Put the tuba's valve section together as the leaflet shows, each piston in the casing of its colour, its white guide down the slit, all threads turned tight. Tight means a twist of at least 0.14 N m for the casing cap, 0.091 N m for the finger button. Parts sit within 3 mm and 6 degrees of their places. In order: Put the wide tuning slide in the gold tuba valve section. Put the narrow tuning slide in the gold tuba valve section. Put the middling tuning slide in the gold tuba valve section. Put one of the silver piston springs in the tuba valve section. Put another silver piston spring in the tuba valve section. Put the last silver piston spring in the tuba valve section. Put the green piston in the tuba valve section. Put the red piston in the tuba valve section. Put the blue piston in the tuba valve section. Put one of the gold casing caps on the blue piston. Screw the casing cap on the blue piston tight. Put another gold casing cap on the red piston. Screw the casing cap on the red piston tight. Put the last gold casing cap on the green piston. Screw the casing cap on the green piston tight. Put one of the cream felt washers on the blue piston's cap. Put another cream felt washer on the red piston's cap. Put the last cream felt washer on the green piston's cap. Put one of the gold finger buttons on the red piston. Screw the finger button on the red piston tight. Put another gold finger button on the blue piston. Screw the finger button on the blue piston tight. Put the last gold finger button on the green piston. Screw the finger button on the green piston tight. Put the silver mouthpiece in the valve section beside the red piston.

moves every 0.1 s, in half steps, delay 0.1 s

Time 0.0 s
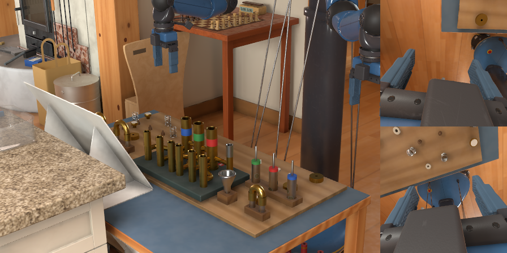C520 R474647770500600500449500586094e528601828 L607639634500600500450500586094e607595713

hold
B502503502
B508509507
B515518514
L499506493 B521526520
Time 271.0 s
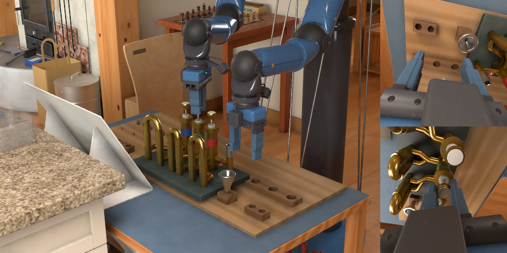C520 R498653679500600500552500586023e525602754 L527661621500600500436500577065e578604682

R500500500501610502500
R500500500501610502500
R500500500498602501500
R500500500498564501500
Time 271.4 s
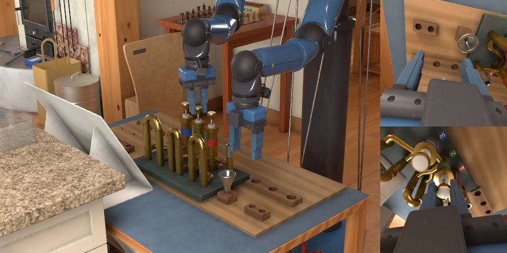C520 R498653679500600500598500518023e525602754 L527661621500600500436500577065e578604682

hold
R500500500
R500500500500500500500
R500500500500500500510
R500500500500500500507
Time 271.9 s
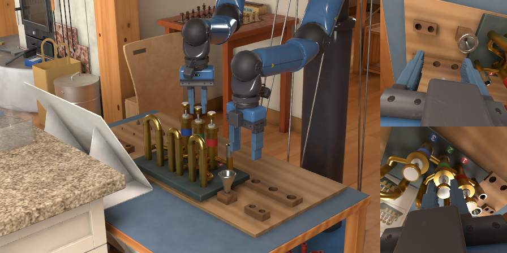C520 R498653679500600500600500490023e525602754 L527661621500600500436500577065e578604682

hold
hold
R500500500500492500500
R501500502500454500500
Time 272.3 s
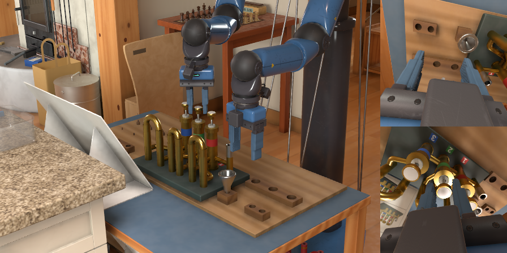C520 R498653679500600500600500490030e525602754 L527661621500600500436500577065e578604682

R501498502500412500500
R500498500500394500500
R500500500500390500500
R500500500500390500500
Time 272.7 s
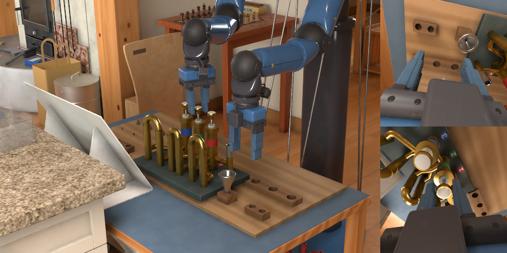C520 R498653679500600500590500544030e525602754 L527661621500600500436500577065e578604682

R500500500500390500500
R500498500500390500500
R501498502500392500500
R501500502500390500500
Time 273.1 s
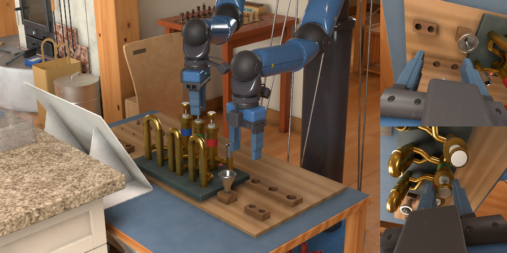C520 R498653679500600500526500597030e525602754 L527661621500600500436500577065e578604682

R500500500500390500500
R500500500502392499500
R500498500502390499500
R500498500500390500500
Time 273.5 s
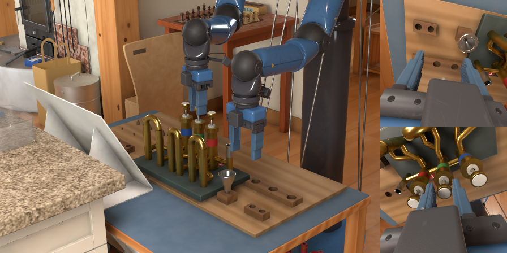C520 R498653679500600500446500584030e525602754 L527661621500600500436500577065e578604682

R500500500500390500500
R501500502500390500500
R501500502500390500500
R500500500500390500500
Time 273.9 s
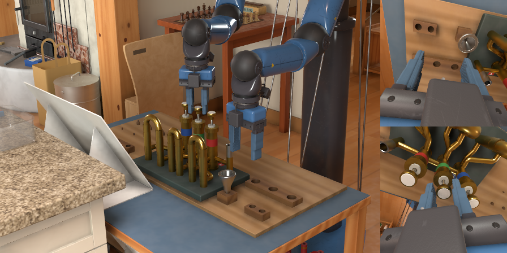C520 R498653679500600500401500515030e525602754 L527661621500600500436500577065e578604682

R500500500500390500500
R500498500500390500500
R500498500500392500500
R500498500500392500500
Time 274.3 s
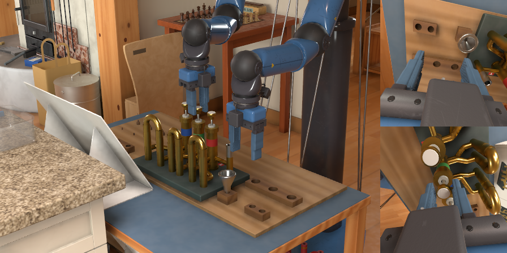C520 R498653679500600500423500436030e525602754 L527661621500600500436500577065e578604682

R501500502500398500470
R501500502500436500500
R500500500500478500500
hold
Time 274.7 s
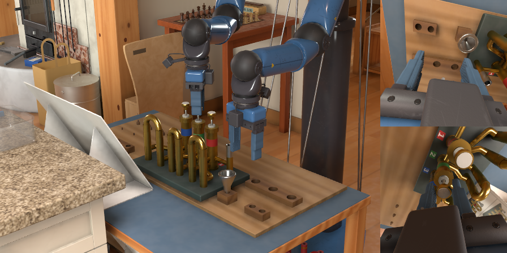C520 R498653679500600500481500402030e525602754 L527661621500600500436500577065e578604682

hold
hold
R500500500500508500500
R500500500500548500500
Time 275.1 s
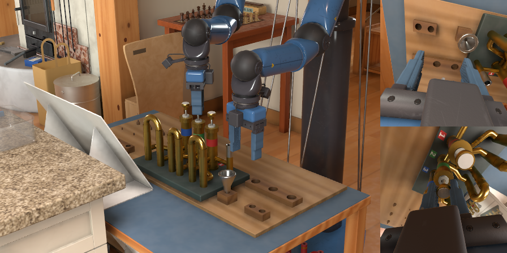C520 R498653679500600500482500402023e525602754 L527661621500600500436500577065e578604682

R500500500500588500500
R500500500500606500500
R500500500500608500500
R500500500500610500500
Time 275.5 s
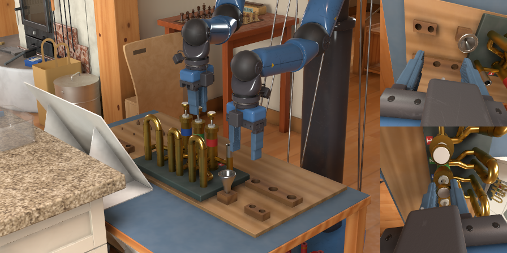C520 R498653679500600500425500434023e525602754 L527661621500600500436500577065e578604682

R500500500500610500500
R500500500500610500500
R500500500500608500500
R500500500500610500500
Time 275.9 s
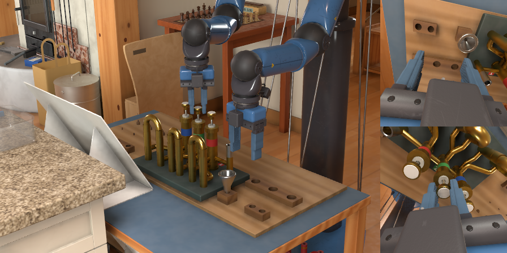C520 R498653679500600500401500512023e525602754 L527661621500600500436500577065e578604682

R500500500500610500500
R500500500500610500500
R500500500500610500500
R500500500501610502500
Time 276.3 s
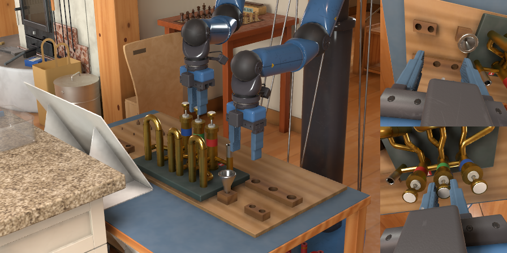C520 R498653679500600500443500582023e525602754 L527661621500600500436500577065e578604682

R500500500499610503500
R500500500498610501500
R500500500500608500500
R500500500500608500500
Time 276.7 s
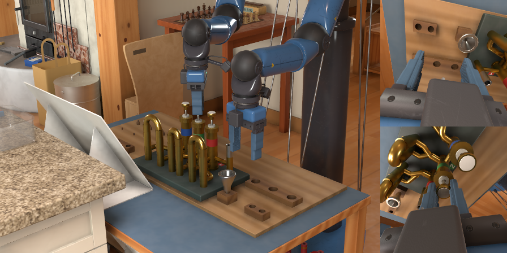C520 R498653679500600500523500597023e525602754 L527661621500600500436500577065e578604682

R500500500500610500500
R500500500500610500500
R500500500499610503500
R500500500499610503500
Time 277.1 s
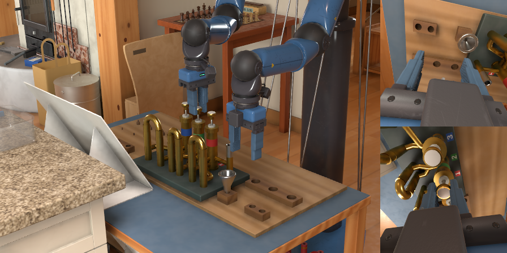C520 R498653679500600500588500548023e525602754 L527661621500600500436500577065e578604682

R500500500500602500500
R500500500500564500500
hold
hold
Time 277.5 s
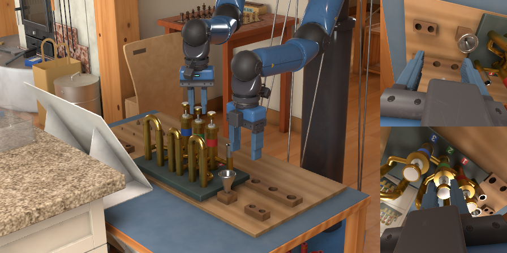C520 R498653679500600500600500490023e525602754 L527661621500600500436500577065e578604682

hold
R500500500500500500510
R500500500500500500507
hold
hold
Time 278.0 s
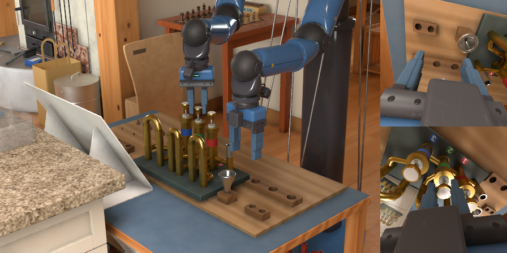C520 R498653679500600500600500490032e525602754 L527661621500600500436500577065e578604682

R500498500500474500500
R500498500500430500500
R500498500500400500500
R501500502500390500500
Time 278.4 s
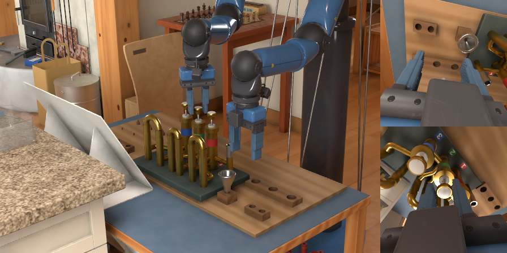C520 R498653679500600500597500525030e525602754 L527661621500600500436500577065e578604682

R501500502500388500500
R500500500500388500500
R500498500500388500500
R500498500500390500500
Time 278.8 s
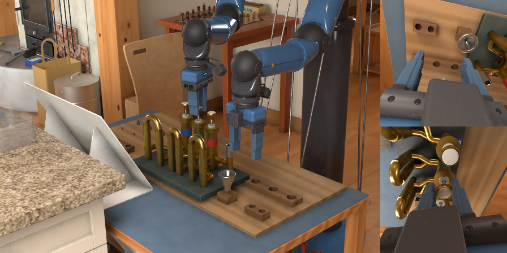C520 R498653679500600500544500590030e525602754 L527661621500600500436500577065e578604682

R500500500500390500500
R500500500502388499500
R501500502502388499500
R500500500500388500500
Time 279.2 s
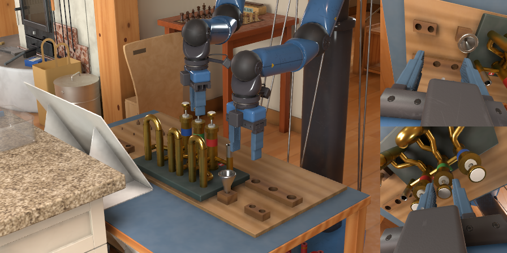C520 R498653679500600500461500592030e525602754 L527661621500600500436500577065e578604682

R500500500500388500500
R501498502500388500500
R501498502500390500500
R500500500500390500500
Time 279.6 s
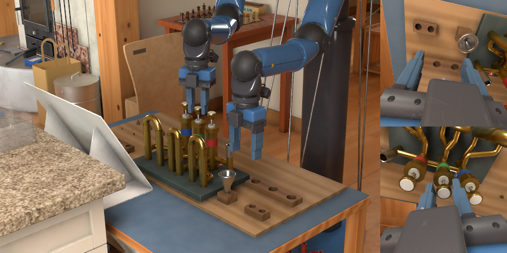C520 R498653679500600500405500531030e525602754 L527661621500600500436500577065e578604682

R500500500500388500500
R500498500502388499500
R500498500502390499500
R500500500500390500500
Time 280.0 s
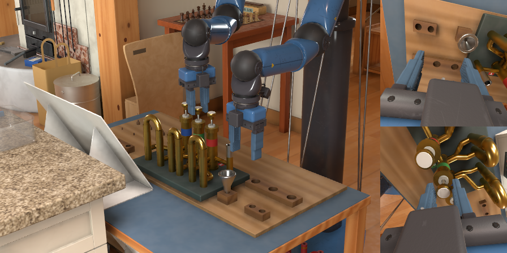C520 R498653679500600500414500448030e525602754 L527661621500600500436500577065e578604682

R501500502500388500500
R501500502500388500500
R500500500500390500500
R500500500500390500500
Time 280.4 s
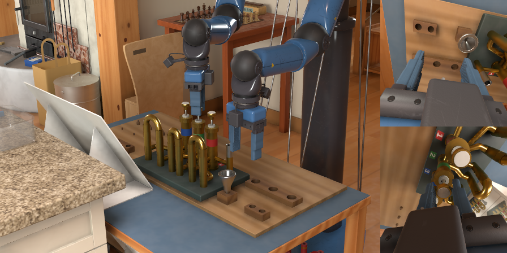C520 R498653679500600500482500402030e525602754 L527661621500600500436500577065e578604682

R500498500500414500470
R500498500500458500500
hold
hold
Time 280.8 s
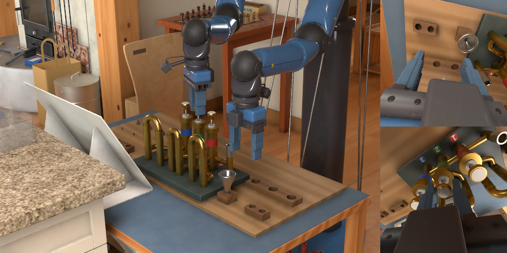C520 R498653679500600500532500405024e525602754 L527661621500600500436500577065e578604682

hold
hold
R501500502500526500500
R501500502500570500500
R500500500500600500500
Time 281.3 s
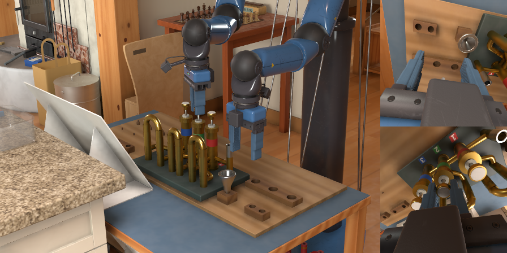C520 R498653679500600500524500403023e525602754 L527661621500600500436500577065e578604682

R500500500500608500500
R500500500500608500500
R502500499500610500500
R502500499500610500500
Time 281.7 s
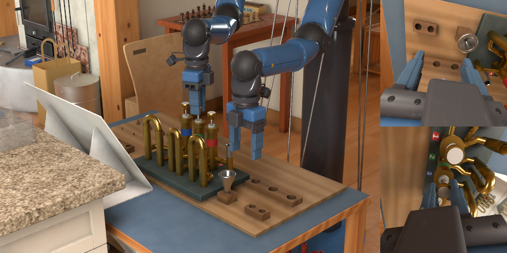C520 R498653679500600500448500415023e525602754 L527661621500600500436500577065e578604682

R500500500500610500500
R500500500498610501500
R500500500498610501500
R499500498500608500500
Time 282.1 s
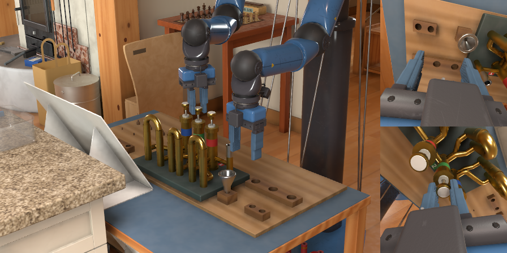C520 R498653679500600500401500483023e525602754 L527661621500600500436500577065e578604682

R499500498500610500500
R499500498500610500500
R499500498501610502500
R499500498499610503500
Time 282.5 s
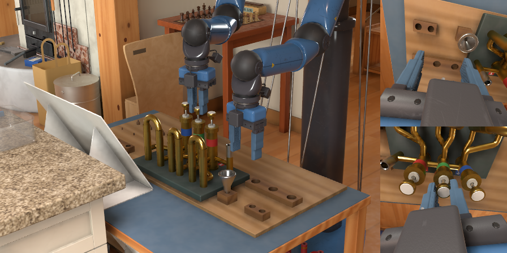C520 R498653679500600500421500562023e525602754 L527661621500600500436500577065e578604682

R498500501498610501500
R498500501500610500500
R498500501501608502500
R498500501501608502500
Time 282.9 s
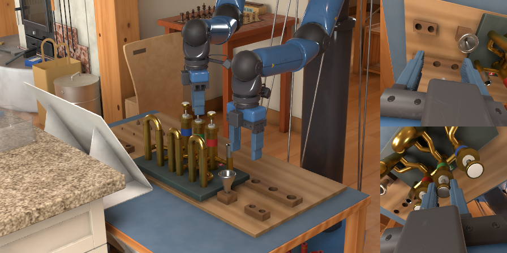C520 R498653679500600500494500600023e525602754 L527661621500600500436500577065e578604682

R498500501500610500500
R498500501500612500500
R500500500501612502500
R500500500501586502500
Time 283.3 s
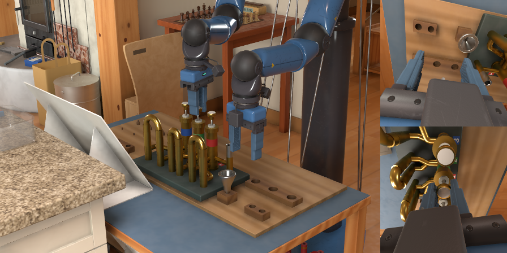C520 R498653679500600500570500571024e525602754 L527661621500600500436500577065e578604682

R500500500498542501500
hold
R500500500500504500500
hold
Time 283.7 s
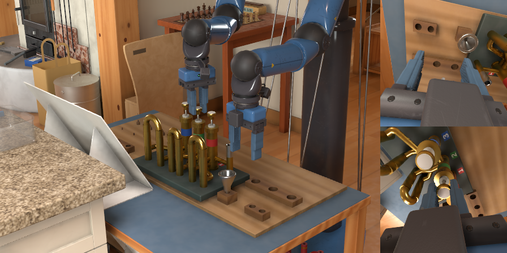C520 R498653679500600500592500540023e525602754 L527661621500600500436500577065e578604682

hold
R500500500500520500500
R500500500500538500500
R500500500500528500500
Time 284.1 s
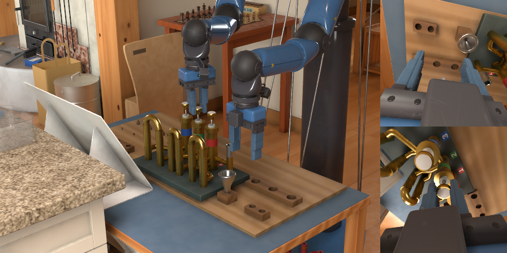C520 R498653679500600500594500534023e525602754 L527661621500600500436500577065e578604682

hold
R500500500500504500500
hold
R500500500500500500500
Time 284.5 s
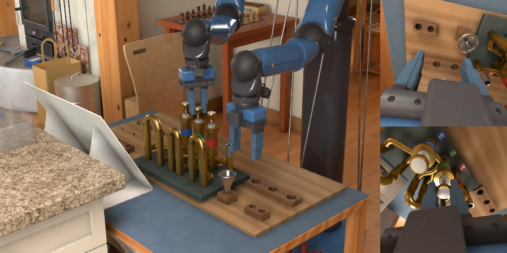C520 R498653679500600500597500523023e525602754 L527661621500600500436500577065e578604682

R500500500500484500500
R500500500500470500510
R500500500500478500506
hold
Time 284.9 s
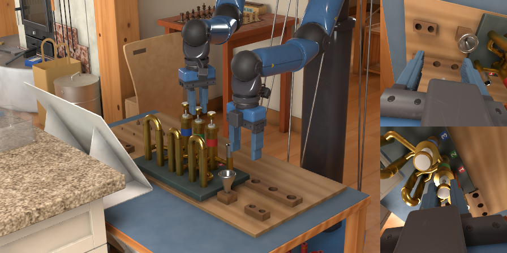C520 R498653679500600500593500536026e525602754 L527661621500600500436500577065e578604682

hold
R501494502 L499500503498500501500
R497474507500496500500 L489502512494498506500
R488456515500486500540 L476510525490498514500
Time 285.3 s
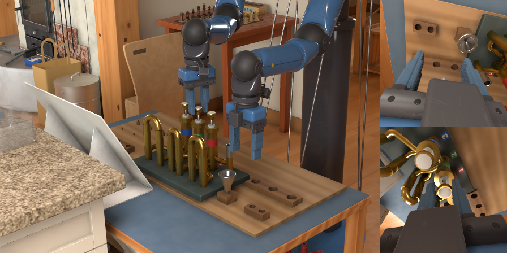C520 R498652679500600500593500538029e525602754 L526661622499600499436500577065e578604683

R462462547500462500540 L465528538481498522500
R435482579500438500540 L460542541475496528500
R423498594500422500540 L467540534479496523500
R421508595500412500540 L480532520487498516500
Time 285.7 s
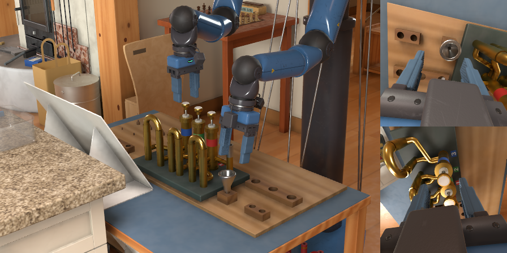C520 R488646691500600500574500567059e522606760 L519668629482597485434500575065e584611694

R424516591502408499528 L491518508
R427520589502406499500 L498506501
R427522586501406502500
R427526586501408502500
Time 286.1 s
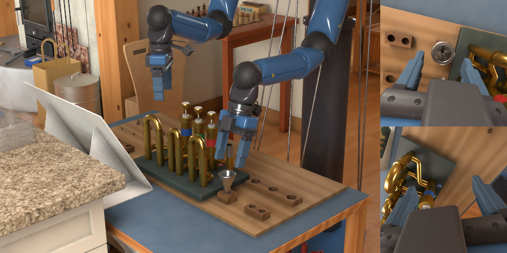C520 R471649711500600499512500599094e518611772 L517672631478596481433499575065e587614698

R427530589501412502500
R426534592500416500500
R438536577500432500500 L500500500
R456536553501454502500
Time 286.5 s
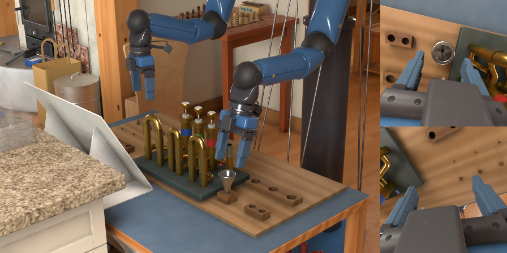C520 R454656731501600499450501586094e515613781 L517672631478596481434499575065e587614698

R475528528501474502500
R492512510501490502500
hold
hold
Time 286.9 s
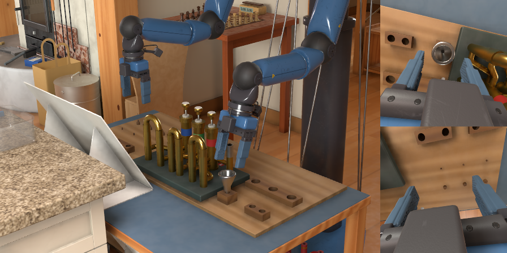C520 R450661736500600500436500577094e513613784 L517672631478596481434499575065e587614698

hold
L495514496
L490528492
L491534494498498501500
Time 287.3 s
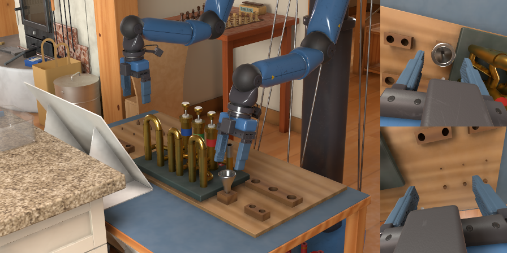C520 R450661736500600500436500577094e514613784 L516674630478596481434499575065e586613698

L496536498
L500530500500500500500
L500518500
hold
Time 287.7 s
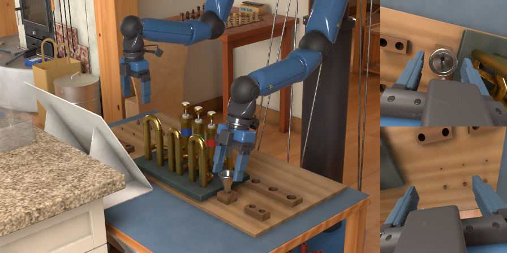C520 R450661736500600500436500577094e514613784 L515681629478596480433500574065e585613696

hold
L500500500
L500500500500500500476
hold
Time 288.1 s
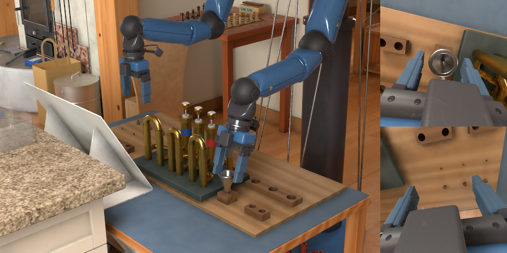C520 R450661736500600500436500577094e514613784 L515682630478596480433500574065e585612696

hold
hold
hold
hold
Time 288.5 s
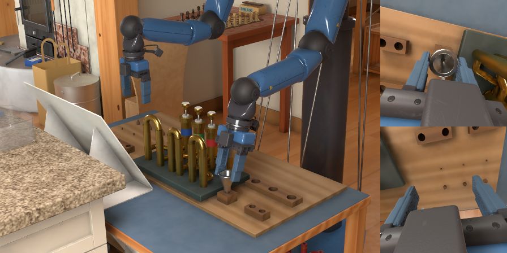C520 R450661736500600500436500577094e514613784 L515682630478596480433500574047e585612696

hold
L501500502500500500493
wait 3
L500478500
L501452502
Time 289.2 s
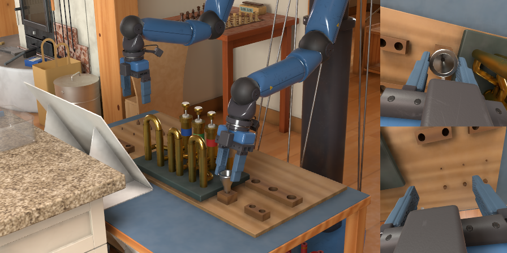C520 R450661736500600500436500577094e514613784 L515681630478596480433500574047e585612696

L502426511
L505414526
L506404546
L509404564
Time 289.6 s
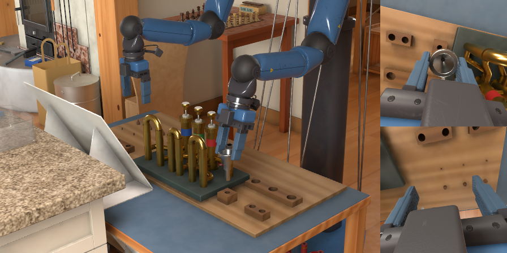C520 R450661736500600500436500577094e514613784 L516665634478595480433500574047e587614699

L509414575
L511430579501500502500
L510462566
L506492549
